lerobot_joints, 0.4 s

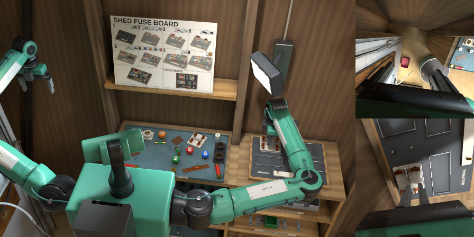R joints 91 70 -85 89 -90 95 -69, 587 -521 72, 2 0 -100, -100 4 -2, 18. L joints 150 63 -122 89 115 -113 24, 500 477 341, 0 0 -100, 0 -100 0, 110. Torso joints 496. Base. Camera -673 -312 1387, 71 12 -69, 15 -99 -2
{"right_j1.pos": 91.4, "right_j2.pos": 70.3, "right_j3.pos": -85.0, "right_j4.pos": 88.8, "right_j5.pos": -89.9, "right_j6.pos": 95.1, "right_j7.pos": -69.4, "right_grip.pos": 17, "left_j1.pos": 149.7, "left_j2.pos": 62.8, "left_j3.pos": -122.3, "left_j4.pos": 89.3, "left_j5.pos": 115.0, "left_j6.pos": -112.6, "left_j7.pos": 24.0, "left_grip.pos": 100, "t1.pos": 495.9, "forward.pos": 0.0, "left.pos": 0.0, "turn_left.pos": 0.0}

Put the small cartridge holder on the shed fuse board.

{"right_j1.pos": 93.6, "right_j2.pos": 73.6, "right_j3.pos": -85.9, "right_j4.pos": 102.8, "right_j5.pos": -88.3, "right_j6.pos": 93.0, "right_j7.pos": -55.1, "right_grip.pos": 19, "left_j1.pos": 149.7, "left_j2.pos": 62.7, "left_j3.pos": -122.3, "left_j4.pos": 89.1, "left_j5.pos": 115.0, "left_j6.pos": -112.6, "left_j7.pos": 23.9, "left_grip.pos": 100, "t1.pos": 495.3, "forward.pos": 0.0, "left.pos": 0.1, "turn_left.pos": 0.0}
